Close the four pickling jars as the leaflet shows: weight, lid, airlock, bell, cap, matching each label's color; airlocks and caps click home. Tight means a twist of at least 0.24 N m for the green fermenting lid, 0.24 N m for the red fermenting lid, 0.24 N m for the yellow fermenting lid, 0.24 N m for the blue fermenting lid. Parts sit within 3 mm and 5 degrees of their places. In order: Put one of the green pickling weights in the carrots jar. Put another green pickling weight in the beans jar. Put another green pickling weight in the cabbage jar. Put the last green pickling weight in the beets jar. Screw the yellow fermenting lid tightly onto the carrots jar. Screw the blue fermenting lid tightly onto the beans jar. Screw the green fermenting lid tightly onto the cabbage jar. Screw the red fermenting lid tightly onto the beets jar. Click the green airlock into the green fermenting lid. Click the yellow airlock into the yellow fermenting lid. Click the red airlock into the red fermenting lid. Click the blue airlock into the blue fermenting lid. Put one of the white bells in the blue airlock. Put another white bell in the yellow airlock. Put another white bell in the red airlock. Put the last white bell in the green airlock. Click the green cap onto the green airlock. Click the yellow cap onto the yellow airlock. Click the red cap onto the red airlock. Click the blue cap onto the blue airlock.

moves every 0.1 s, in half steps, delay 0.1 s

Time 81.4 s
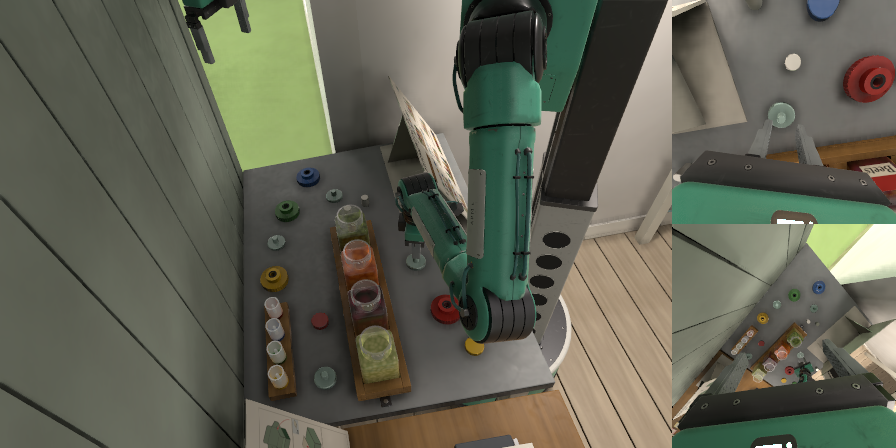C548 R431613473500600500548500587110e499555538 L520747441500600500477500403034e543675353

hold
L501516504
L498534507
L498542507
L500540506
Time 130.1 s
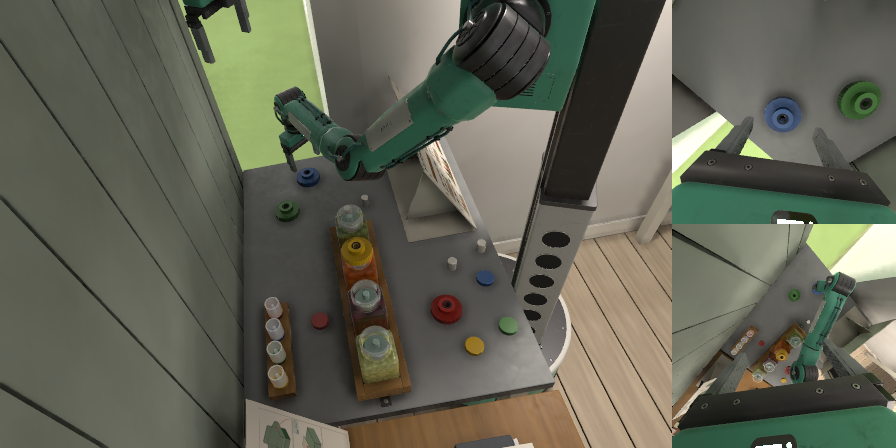C548 R431613474500600500548500587110e499554538 L443746533501600499436500423088e493675456

L498528499502482501500
L499512496501492502500
hold
L502498499
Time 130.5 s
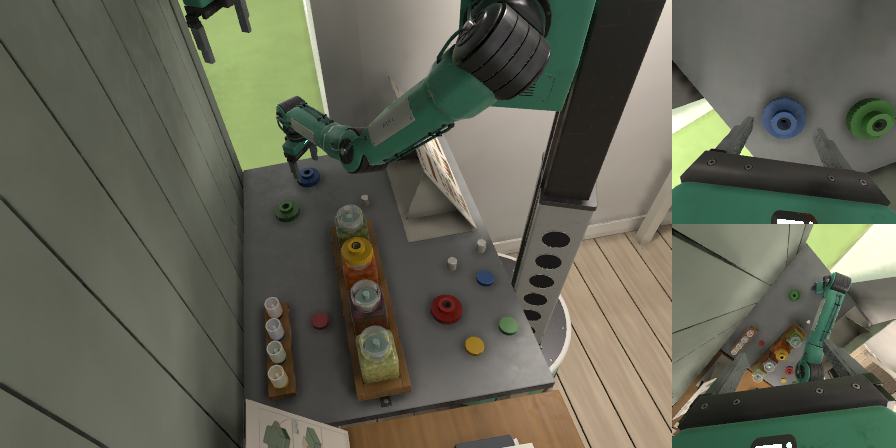C548 R431613473500600500548500587110e499554538 L443751533500600500446500416088e494675458

hold
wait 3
L501498498
hold
hold
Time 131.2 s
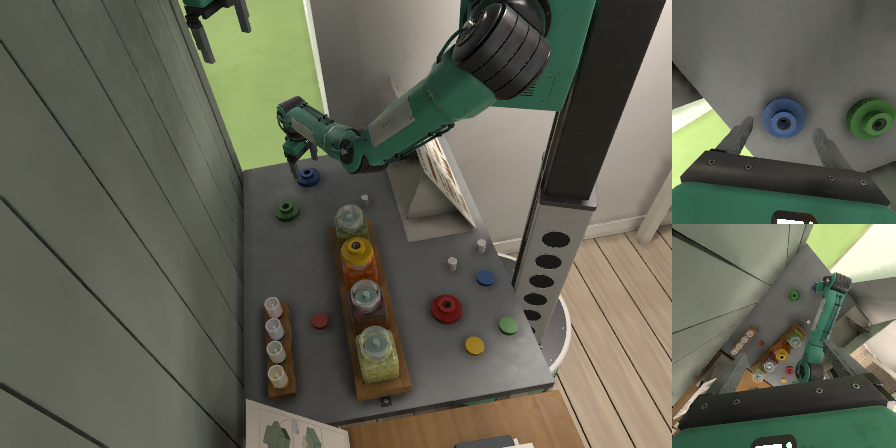C548 R431613474500600500548500587110e499554538 L443752533500600500446500416088e494675457

hold
Le484486500
Le469478493
Le463474491
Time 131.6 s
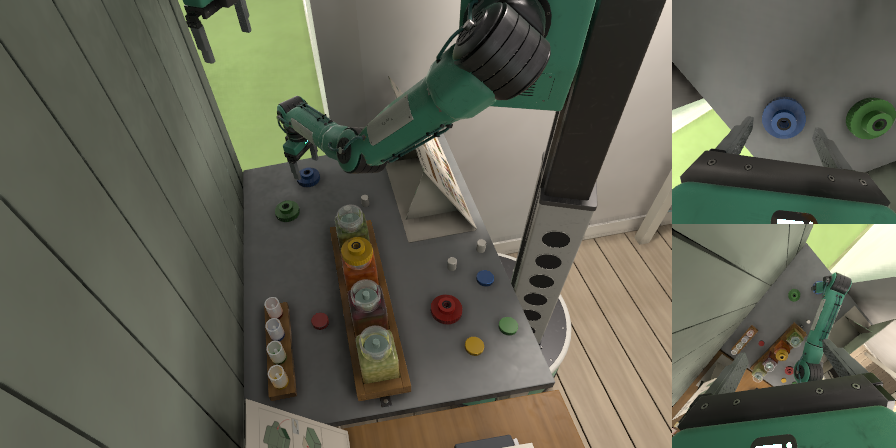C548 R431613474500600500548500587110e499554538 L443752533500600500446500416088e492674457

L500496500e464472495
Le466470496
Le467468500
Le469466502
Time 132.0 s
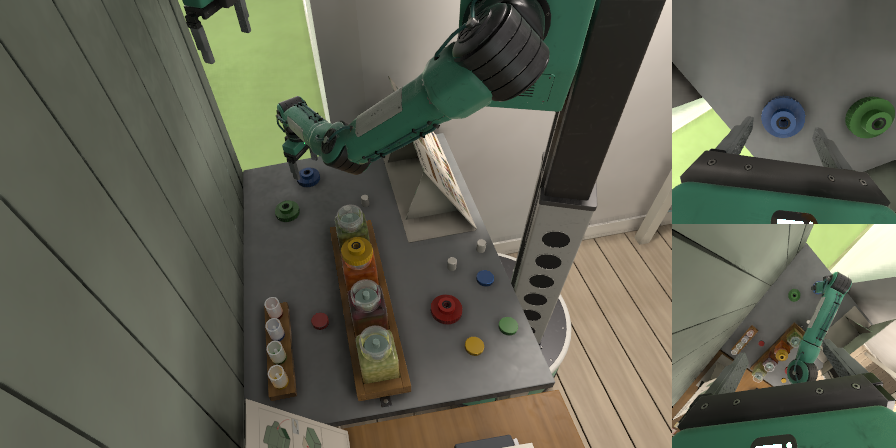C548 R431613474500600500548500587110e499554538 L443752533500600499446499416088e483667454

Le470464506
L500496500e475462507
Le480468511
hold
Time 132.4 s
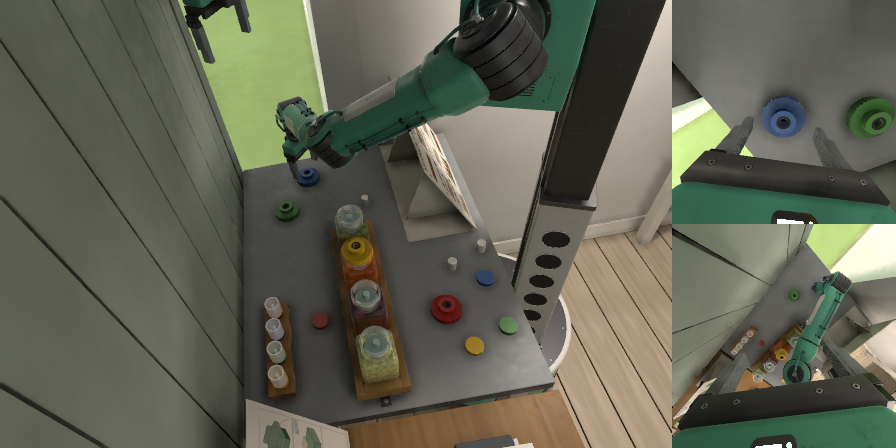C548 R431613474500600500548500587110e499554538 L443752533500600499445499416088e478661454

hold
hold
L506514500502500499504
L508530500
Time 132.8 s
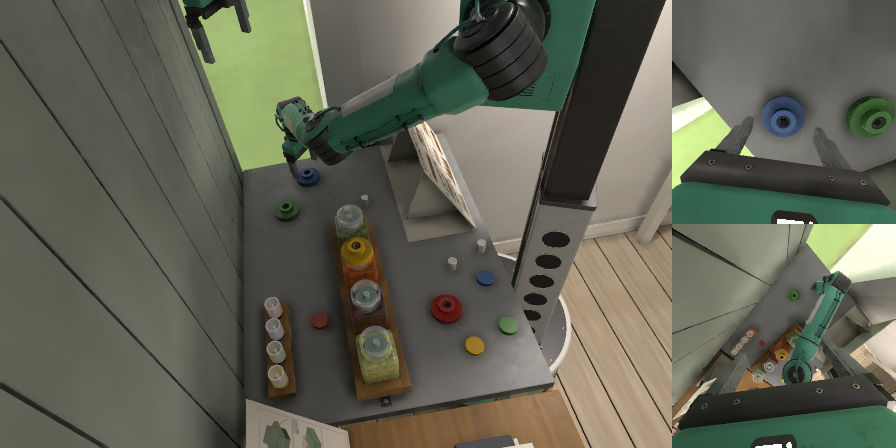C548 R431613474500600500548500587110e499554538 L443752533500600500445500416089e476660454

L506536500
L504536501
L504528499
L502518499
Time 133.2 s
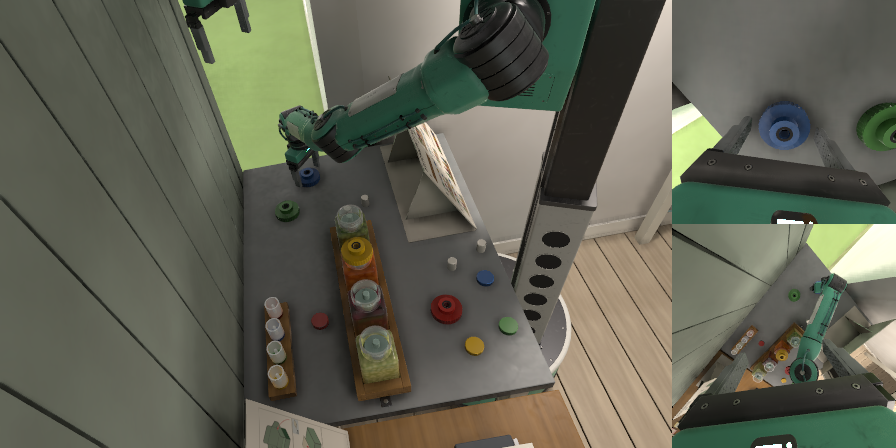C548 R431613474500600500548500587110e499554538 L443761533501600500446501416092e482663460

hold
hold
hold
L503498497501500502468
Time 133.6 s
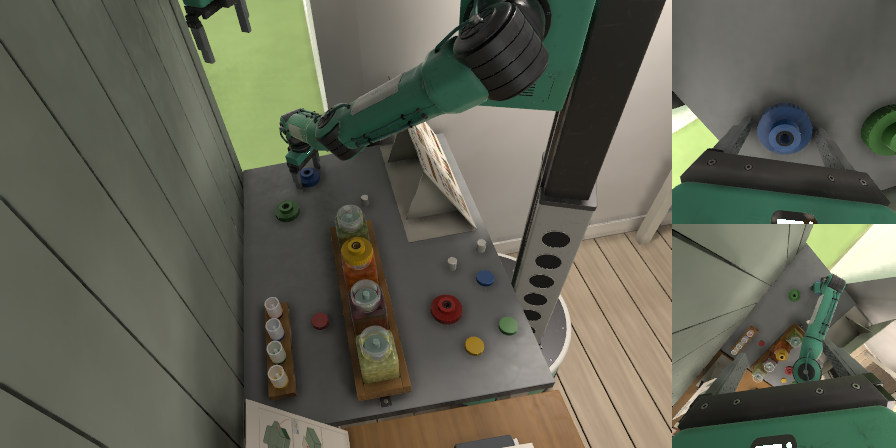C548 R431613474500600500548500587110e499554538 L443762533500600500445500416092e483663461

hold
hold
hold
L503488497500498500500
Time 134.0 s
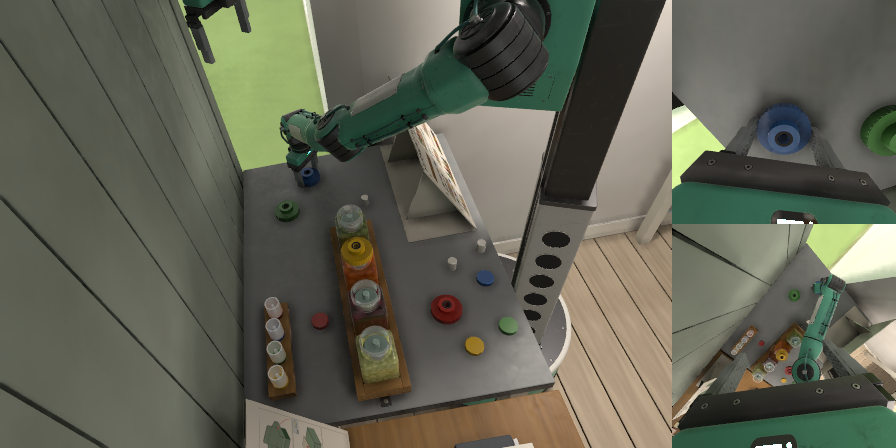C548 R431613474500600500548500587110e499554538 L443762533500600500445500416073e482663460

L506470492500496500500
L514456476500488500500e465492443
L526450448500474500500e456494408
L537446426499462498500
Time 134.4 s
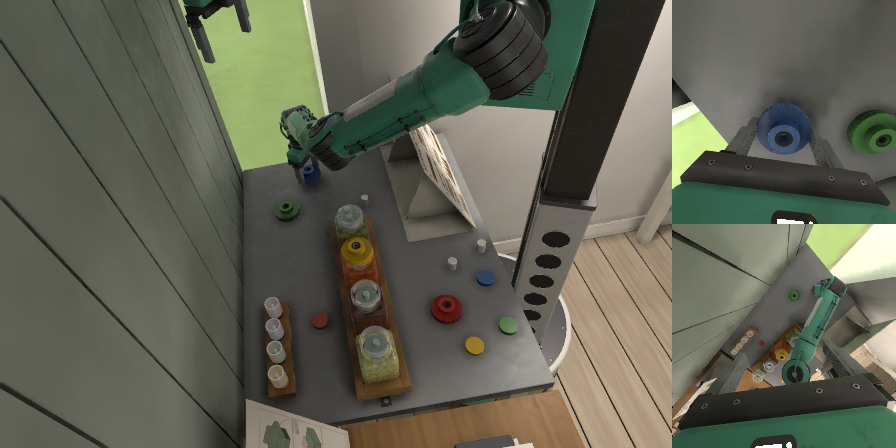C548 R431613474500600500548500587110e499554538 L446754528499600500455500411073e475662446

L542444415499456498500
L545442412499452498500
L545440412499452498500
L545440412499452498500
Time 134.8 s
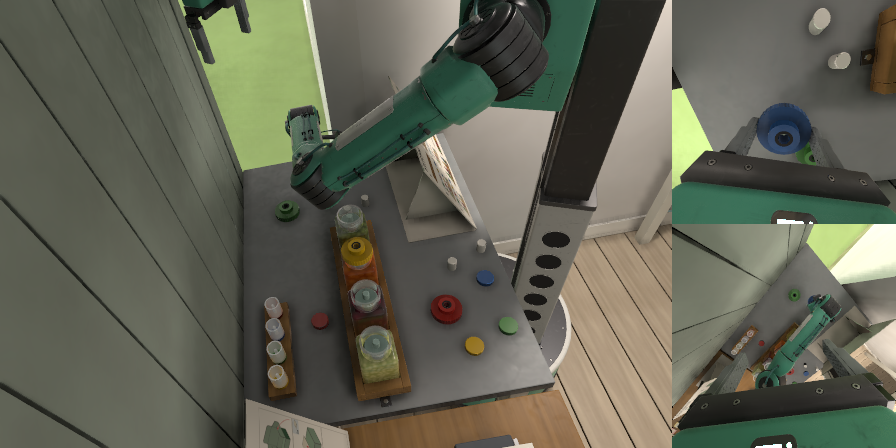C548 R431613473500600500548500587110e499554538 L455742508499600501488501401073e471662419

L545440412499452498500e503492398
L545440412498454499500e506488403
L543440410498454499500e515488405
L542442408500452500500e521486404
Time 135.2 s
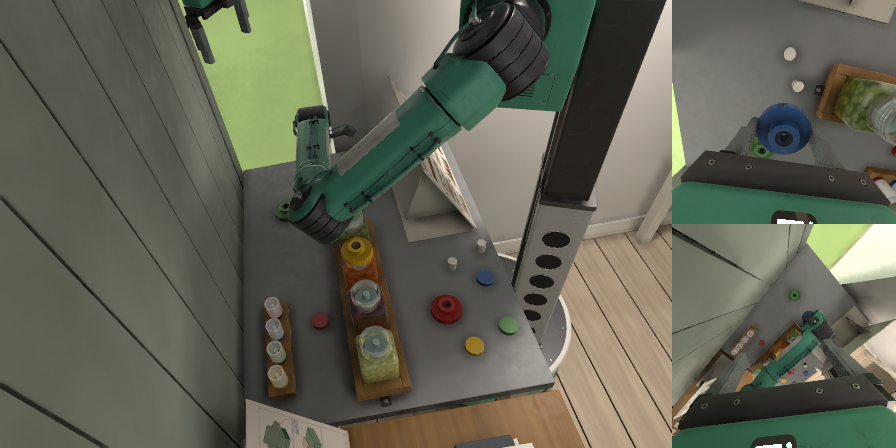C548 R431613473500600500548500587110e499554538 L464729489500600500523501403073e473660397

L542440408500452500500
L542442408499452498500
L542444408498452499500
L541458413498456499500
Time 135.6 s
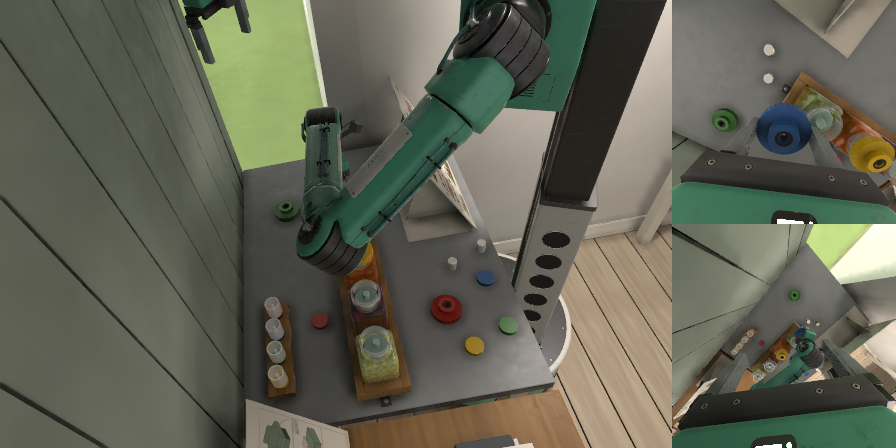C548 R431613473500600500548500587110e499554538 L473716468500600501556501417073e480656375

L536474425500462500500
L523494446500472500500
L510516475498484499500
L502520493498492499500
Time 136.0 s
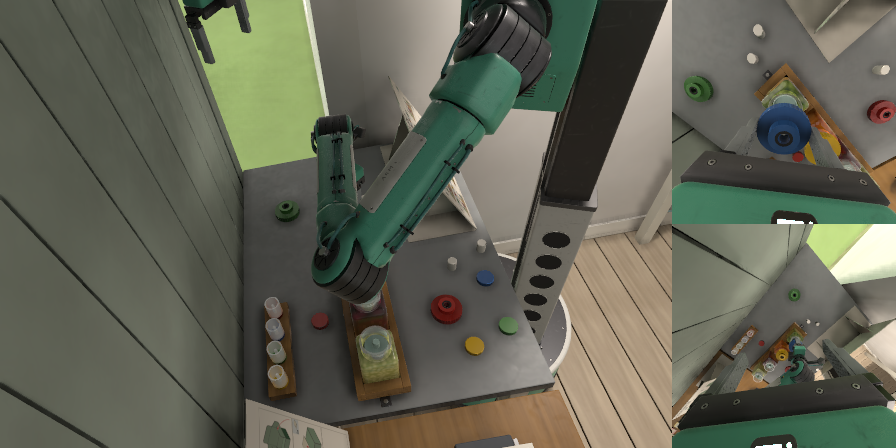C548 R431613473500600500548500587110e499554538 L478714456500600501572501430073e486653364

hold
L502500501
hold
hold
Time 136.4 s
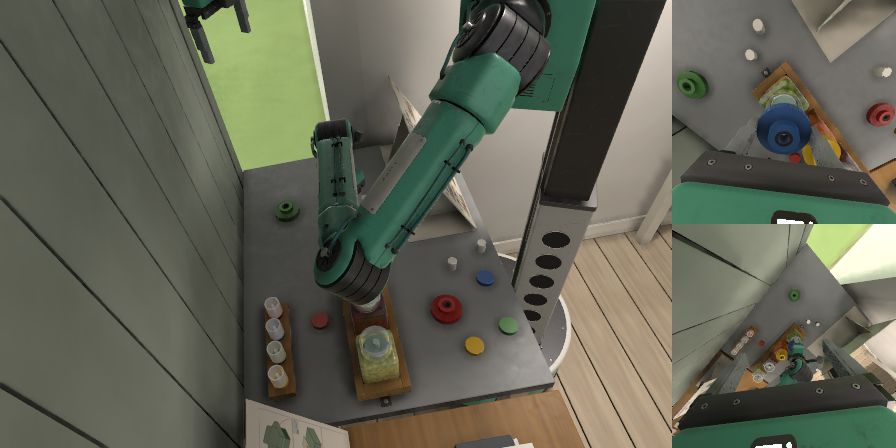C548 R431613474500600500548500587110e499554538 L478717456500600500573500432073e487654364

L502498501
hold
L501500504
hold
